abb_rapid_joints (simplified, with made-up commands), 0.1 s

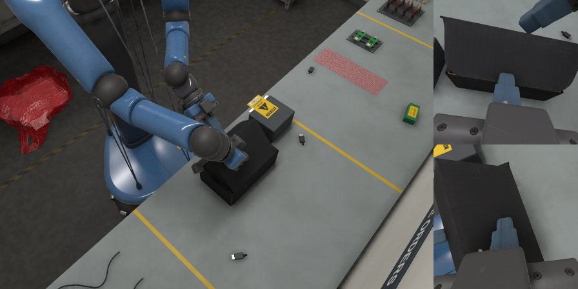R joints -15 33 69 31 -90 -68, 616 50 943, 4 54 -84, 100 -6 1, 0. L joints -36 -9 111 -39 -62 48, 503 63 923, 82 10 -57, 12 -99 0, 0. Torso joints 719. Base. Camera 949 -319 1774, -42 34 -84, 64 77 0
T_ROB_R: MoveAbsJ [-15.3,33.0,69.2,31.0,-89.9,-67.8], v10, fine, tool0;
T_ROB_R: g_MoveTo 0.0;
T_ROB_L: MoveAbsJ [-35.9,-9.1,111.4,-39.1,-62.1,48.4], v10, fine, tool0;
T_ROB_L: g_MoveTo 0.0;
Set_torso [719.0];
Set_base [0.0,0.0,0.0];

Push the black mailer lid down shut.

T_ROB_R: MoveAbsJ [-15.4,32.6,69.3,31.0,-90.1,-67.8], v40, fine, tool0;
T_ROB_L: MoveAbsJ [-35.1,-8.6,106.9,-44.6,-55.4,53.2], v300, fine, tool0;
T_ROB_L: g_MoveTo 0.2;
Set_base [-0.1,-0.1,0.0];
